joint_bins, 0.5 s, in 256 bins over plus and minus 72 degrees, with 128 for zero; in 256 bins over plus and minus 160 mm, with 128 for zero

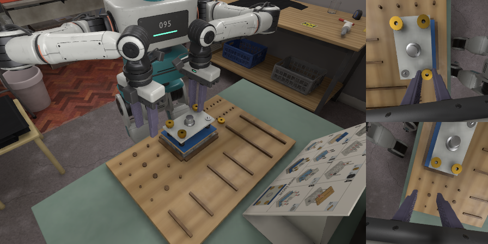R joints 109 48 -95 105 -75 96 126, 441 -221 153, 0 0 -100, 94 34 0, 50. L joints 99 12 -87 97 -81 94 -168, 397 -13 120, 0 0 -100, -96 -29 0, 26. Torso joints 331. Base. Camera 890 -369 619, -62 38 -69, 51 86 1

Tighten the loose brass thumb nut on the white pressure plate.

128 128 128 128 128 128 128 100 129 128 127 128 129 127 139 82 128 128 128 128
